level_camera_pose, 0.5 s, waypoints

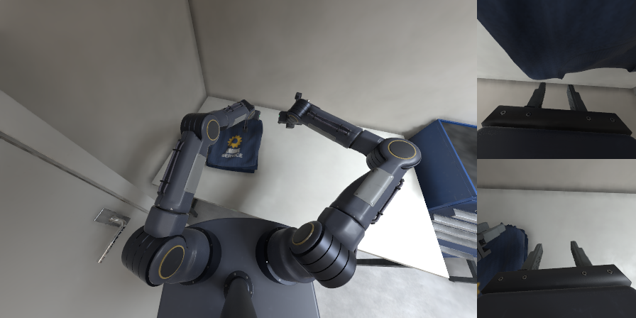R 250 597 609, 7 82 57, 99 1 -14, 56. L 78 652 715, 22 74 63, -95 0 33, 43. Base. Head 0 57. Camera 1589, 0 84 54, 100 0 0
R562649402507582557599501486056 L519663429522574563405500533043 B500500500 E500500

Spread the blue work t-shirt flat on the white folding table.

L518673435522574563405500533040
